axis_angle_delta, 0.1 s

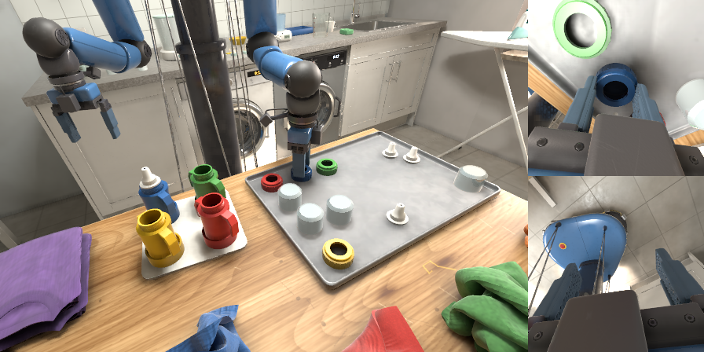R 289 -250 146, 0 0 -100, 0 -100 0, 94. L 365 277 36, 0 0 -100, 91 -41 0, 47. Base. Camera 928 167 423, -81 1 -58, 7 100 -7

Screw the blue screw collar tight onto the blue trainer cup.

right position: 0.0 0.0 0.0
left position: 0.0 0.0 0.2; rotation: 0.27 -0.95 0.13 0.1; gripper: 3.7
base: 0.0 0.0 0.0
